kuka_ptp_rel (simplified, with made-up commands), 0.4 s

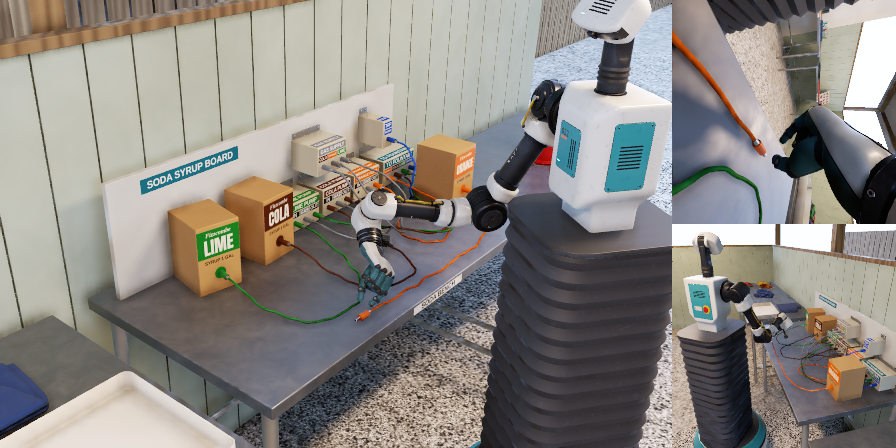R joints 16 13 86 67 -92 -133, 477 -151 54, 54 40 -74, -57 82 2, 10, tips 15 29 125, 15 65 126, 6 43 75, -10 40 66, -21 39 60. Torso joints 433. Base. Camera 915 1393 1053, -20 -87 -44, -98 22 1

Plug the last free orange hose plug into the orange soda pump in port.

PTP_REL {A1 0.93, A2 -0.87, A3 -6.02, A4 -0.88, A5 1.51, A6 -4.99}
GRIP(8.6)
SET_index({index_x 0.1, index_y -1.0, index_z 0.0})
